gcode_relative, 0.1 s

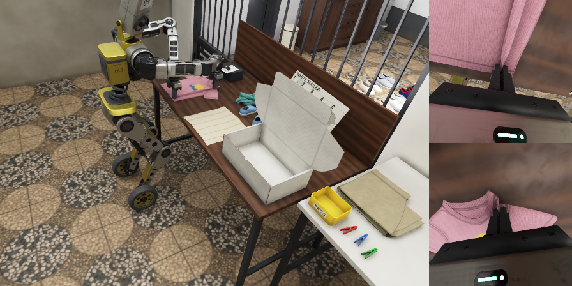R 551 -68 795, 0 1 -100, -1 -100 -1, 4. L 258 -66 795, 0 0 -100, -1 -100 0, 4. Base. Camera -449 -1559 1824, 44 63 -64, 85 -52 8

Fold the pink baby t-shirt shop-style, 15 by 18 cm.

T1 G91 G1 X0.1 Y-0.5 Z7.0 A0.0 B0.0 C0.0 S1.3
T2 G91 G1 X0.1 Y-0.6 Z7.0 A0.0 B0.0 C0.0 S0.7
